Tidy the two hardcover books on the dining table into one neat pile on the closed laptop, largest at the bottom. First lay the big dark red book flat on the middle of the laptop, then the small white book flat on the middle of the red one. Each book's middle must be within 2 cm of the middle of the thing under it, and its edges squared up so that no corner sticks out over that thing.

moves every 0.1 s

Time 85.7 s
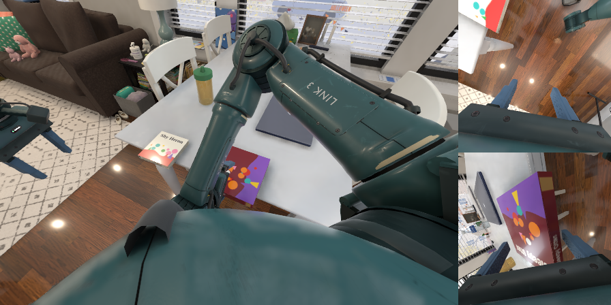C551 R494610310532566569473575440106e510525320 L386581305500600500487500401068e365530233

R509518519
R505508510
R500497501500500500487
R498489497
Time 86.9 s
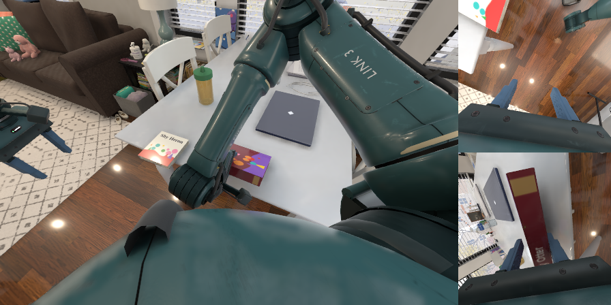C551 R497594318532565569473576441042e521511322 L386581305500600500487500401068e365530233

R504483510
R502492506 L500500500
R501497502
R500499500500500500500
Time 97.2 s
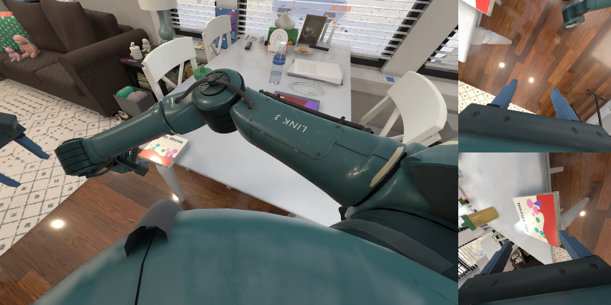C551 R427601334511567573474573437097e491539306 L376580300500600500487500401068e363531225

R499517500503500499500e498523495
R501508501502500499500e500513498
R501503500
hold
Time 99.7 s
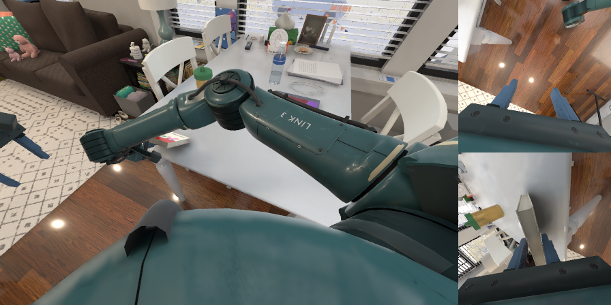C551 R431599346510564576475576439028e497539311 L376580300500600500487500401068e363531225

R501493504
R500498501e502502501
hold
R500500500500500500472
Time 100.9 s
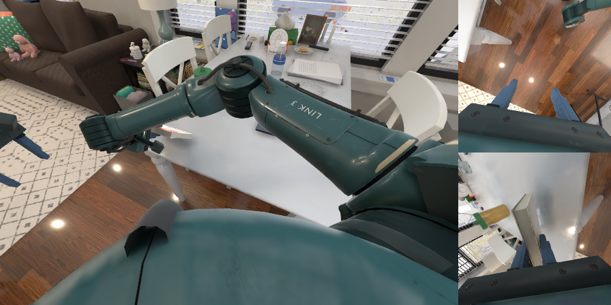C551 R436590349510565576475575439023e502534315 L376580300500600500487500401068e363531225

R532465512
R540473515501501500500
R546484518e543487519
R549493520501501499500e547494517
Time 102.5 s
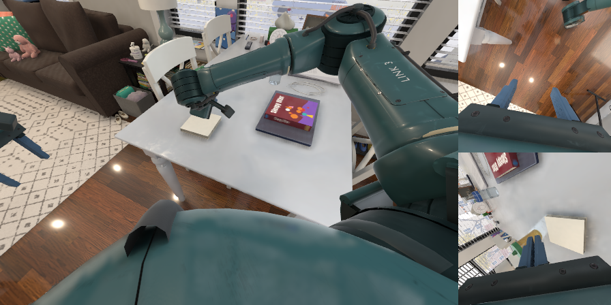C551 R481579368515566574470574440008e545522329 L376580300500600500487500401068e363531225

R495509507491519507511
R493511508490522509500
R493512508491523510509
R493511508492523511500
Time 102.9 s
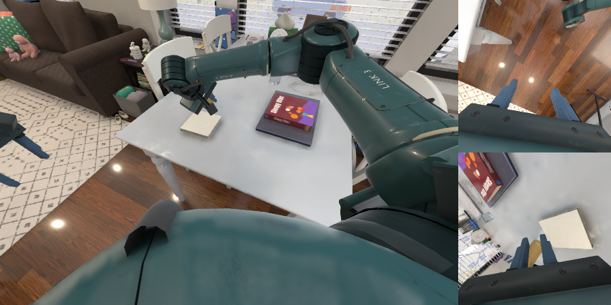C551 R478583371527578557442561445027e537527329 L376580300500600500487500401068e363531225

R492511508493523512508
R492511509494523513500
R491511509495523514508
R490510509497523514500
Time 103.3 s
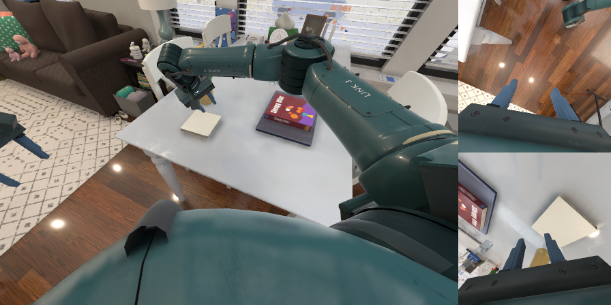C551 R474588375528588538416542466043e530532328 L376580300500600500487500401068e363531225

R490510510499523514509
R490510510500523514500
R490511510501524514508
R490512511502524514500
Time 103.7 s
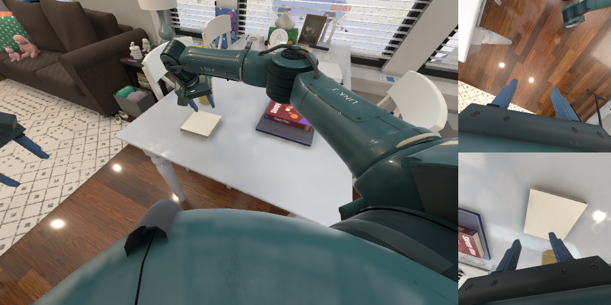C551 R470593379521594528402522500060e524536326 L376580300500600500487500401068e363531225

R489514512503523514508
R490517512505522512500
R491519510505520510500
R495517506503512507500
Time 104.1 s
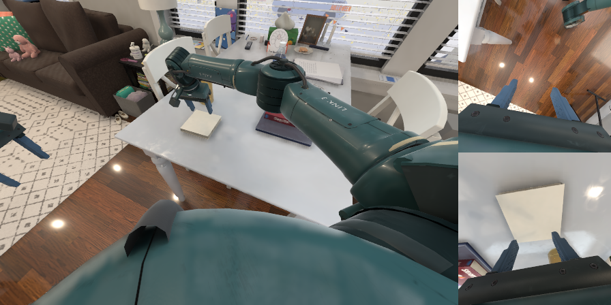C551 R466600384513595528406503533068e520541324 L376580300500600500487500401068e363531225

R499513502502504503500
R501507501
hold
hold
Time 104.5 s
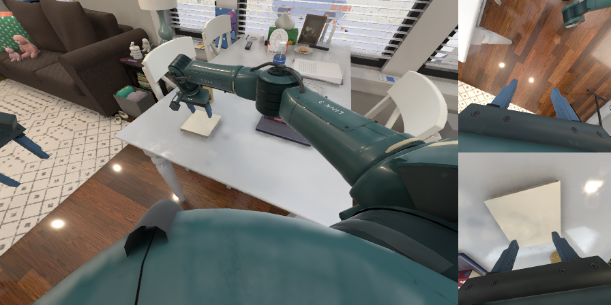C551 R465604384511595529407500537068e520543324 L376580300500600500487500401068e363531225

R501506499
R502513498
R503518498
R502518499
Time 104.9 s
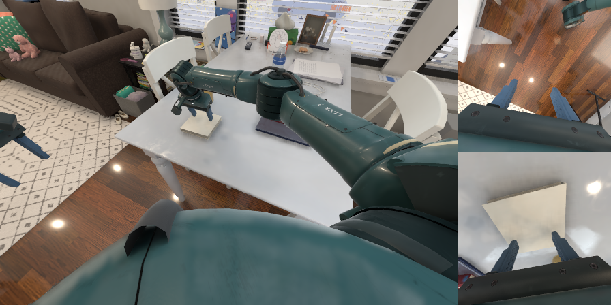C551 R466608384511595529407500537068e521545324 L376580300500600500487500401068e363531225

R502514499
R501510499
R500511494
R500511487499501500500
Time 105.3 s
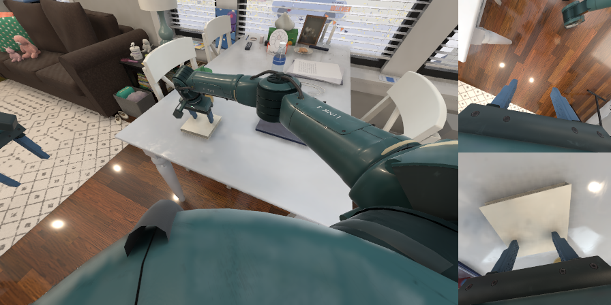C551 R466610384511595530407500537068e521546325 L376580300500600500487500401068e363531226

R500511475
R501510466498501500500
R501510463
R500510462498501500500
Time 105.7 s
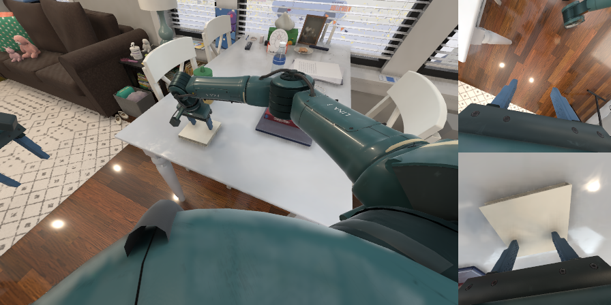C551 R466610372512595530407500538068e529546327 L376580300500600500487500401068e363531226

R500510461498502500500e513509501
R500510461
R501510461
R501510462498501500500
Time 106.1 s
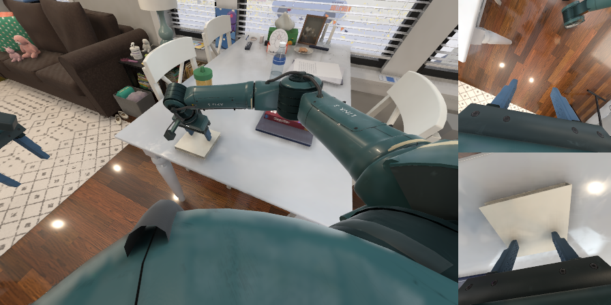C551 R466610356512595530408500539068e533548328 L376580300500600500487500401068e363531226

R501510461498502500500
R500510461
R500510462498501500500
R501510463
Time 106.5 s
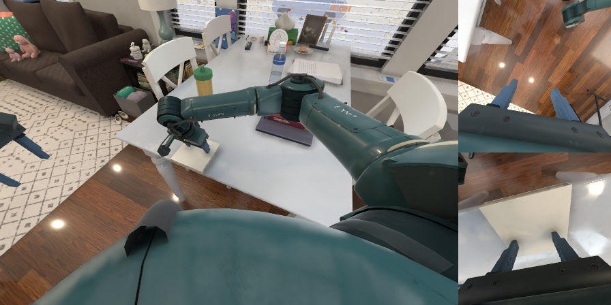C551 R466610341513595530409500541068e534549328 L376580300500600500487500401068e363531226

R501510470498501501500
R501508480
R501503488498501500500
R501496494498502501503
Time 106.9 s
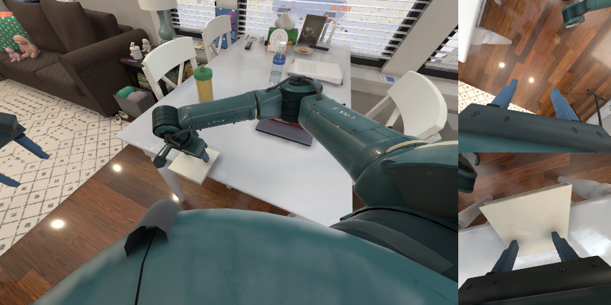C551 R467610332513595529409500542068e534550327 L376580300500600500487500401068e363531225

R499489496499507504500
R497485496500512506500
R497488495501514506500
R497493495501515507504
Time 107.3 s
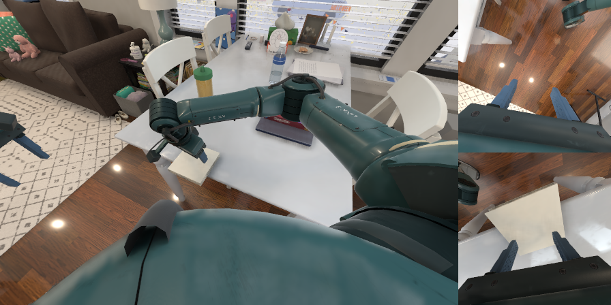C551 R466605330511596527417494555071e535549327 L376580300500600500487500401068e363531225

R497496495501515507500
R497496495502515507500
R497496495503515507500
R497497496503515506504
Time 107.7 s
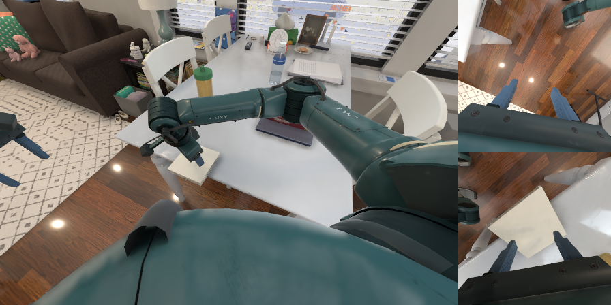C551 R464603328506596528433484572075e535550327 L376580300500600500487500401068e363531225

R497497496503515506500
R497497495503514506500
R497497496503514506500
R497497496504514506505
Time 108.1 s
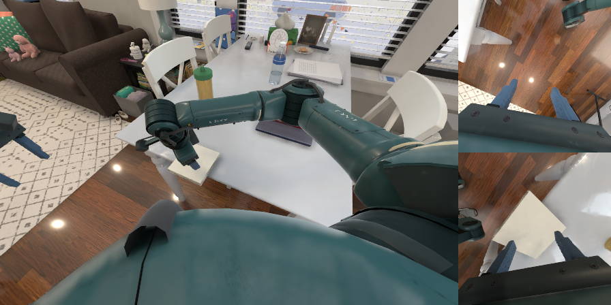C551 R463602326504595531453475584079e535552327 L376580300500600500487500401068e363531225

R497498496505514505500
R497498496505514505500e493494500
R497498496505514505500e493486502
R498498496505514504504e490485501
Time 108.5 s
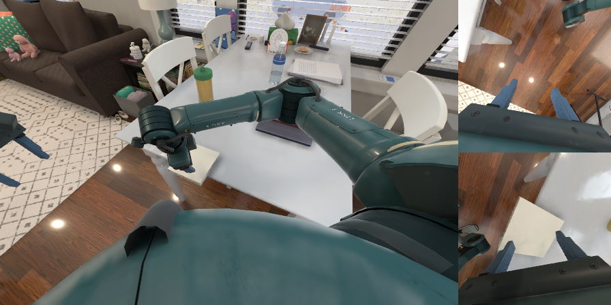C551 R462601325504593537474465590084e532549327 L376580300500600500487500401068e363531225

R498498496505514504500e489487500
R498498496506514504500e490487500
R498499495506514503500e487486499
R499499496506514502505e486486498
